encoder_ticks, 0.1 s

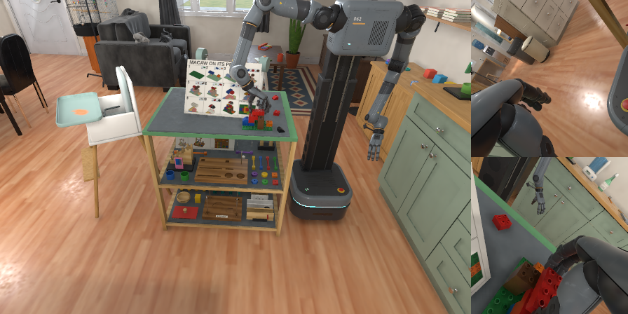R joints 1 107 -70 90 -10 56 21, 256 -510 900, 6 0 -100, 2 100 1, 57, tips 17 9 123, 27 83 125, 6 83 125, -14 43 57. L joints -28 23 -46 55 42 30 -40, 112 260 535, 19 14 -97, -85 52 -9, 96, tips 17 13 122, 29 -106 123, 6 -107 125, -18 -107 121. Torso joints 771. Base. Camera 1532 -633 1520, -81 1 -59, -1 100 2
2058,3267,1250,3067,1932,2685,2292,57,17,9,123,27,83,125,6,83,125,-14,43,57,1730,2313,1528,2673,2528,2386,1589,96,17,13,122,29,-106,123,6,-107,125,-18,-107,121,771,0,0,2048

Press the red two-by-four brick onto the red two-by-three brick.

2060,3254,1250,3056,1925,2684,2295,43,20,42,117,26,66,123,6,66,121,-13,43,57,1730,2312,1528,2673,2528,2386,1588,96,17,13,122,29,-106,123,6,-107,125,-18,-107,121,771,0,0,2048
